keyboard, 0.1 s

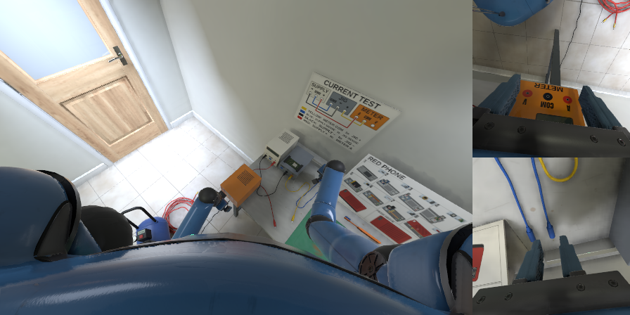R 517 849 390, 28 93 23, -63 0 78, 28. L -73 842 241, 19 97 18, -70 0 71, 94. Base. Camera 906, 0 85 53, 100 0 0

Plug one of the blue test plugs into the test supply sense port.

R> d2 f11 w1
